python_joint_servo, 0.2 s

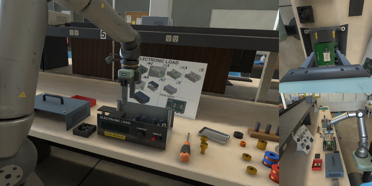R joints 35 8 21 107 -3 65 -103, 454 -122 146, 0 0 -100, 100 0 0, 72. Torso joints 442. Base. Camera -194 -362 388, 91 28 -30, 31 -95 6
arm.servo_j([0.610, 0.139, 0.358, 1.867, -0.057, 1.139, -1.805])
arm.gripper.move(0.072)
torso.move(0.442)
base.move(0.000, 0.000, 0.000)

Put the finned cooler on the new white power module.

arm.servo_j([0.535, 0.108, 0.400, 1.908, -0.048, 1.131, -1.689])
